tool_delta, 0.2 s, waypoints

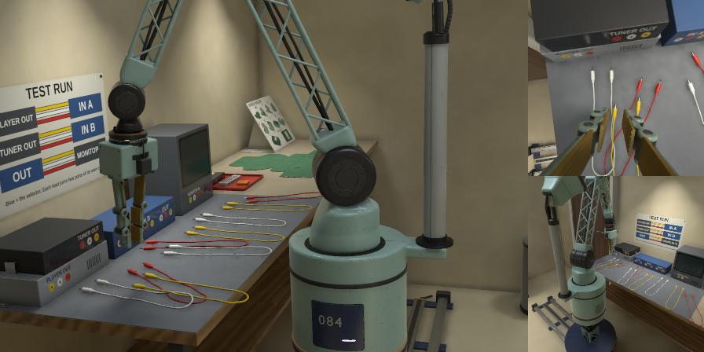R -353 494 1552, -8 99 6, 58 0 81, 27. Base. Camera 1434, -1 23 97, 100 5 0

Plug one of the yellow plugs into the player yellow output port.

R498500519 B500500500
